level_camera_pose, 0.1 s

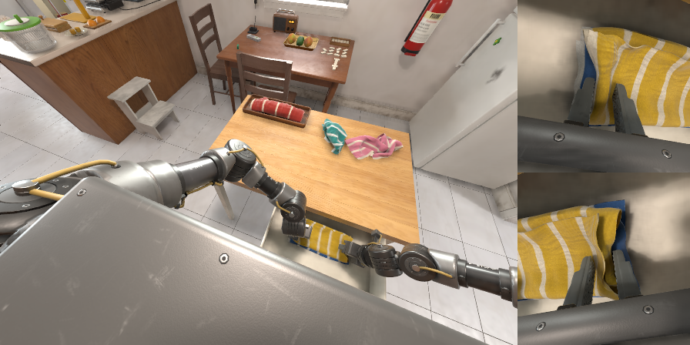R 362 783 120, -10 95 30, 92 20 -34, 24. L 176 783 194, 28 95 15, 90 -20 -39, 24. Base. Camera 1520, 0 84 54, 100 0 0
R591696280490595530592520466024 L544696299528595515590480461024 B500500500

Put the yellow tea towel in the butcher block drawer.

R592696280495596529592516465024 L542696299524596517591484462024
